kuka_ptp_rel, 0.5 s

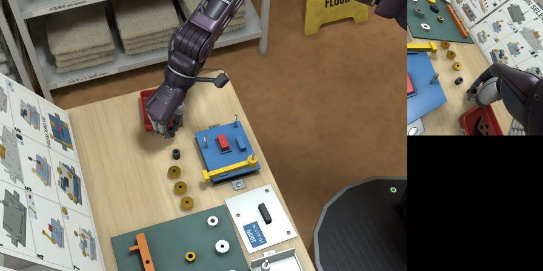R joints 108 46 -120 86 96 -38 13, 600 -189 894, -1 1 -100, 89 45 0, 4, tips 13 26 104, 14 49 105, 5 37 58, -8 34 52, -18 33 47. Torso joints 568. Base. Camera 766 552 1923, -18 -56 -81, -94 34 -3

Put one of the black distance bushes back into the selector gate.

PTP_REL {A1 2.49, A2 3.20, A3 6.89, A4 9.16, A5 8.58, A6 -6.64, A7 -17.04}
GRIP(0.0)
SET_middle({middle_x 0.1, middle_y 0.1, middle_z -3.1})
SET_ring({ring_x 0.1, ring_y -0.1, ring_z -1.7})
SET_little({little_x 0.0, little_y 0.1, little_z -2.9})
